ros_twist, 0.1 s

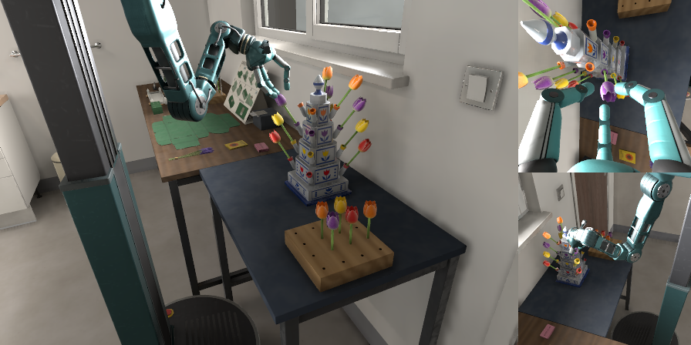R 428 151 339, 39 -29 -87, -83 31 -47, 37, tips 0 -27 153, 23 13 153, -23 14 153. Base. Camera 138 -882 608, 18 87 -46, 97 -23 -7

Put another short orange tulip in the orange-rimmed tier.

twist: {linear: {x: -0.052, y: -0.072, z: 0.082}, angular: {x: 0.10, y: 0.07, z: -0.13}}
gripper: {position: 0.038}
thumb: {thumb_x: 0.000, thumb_y: 0.000, thumb_z: 0.000}
index: {index_x: 0.000, index_y: 0.000, index_z: 0.000}
middle: {middle_x: 0.000, middle_y: 0.000, middle_z: 0.000}
cmd_vel: {linear: {x: 0.000, y: 0.000}, angular: {z: 0.00}}
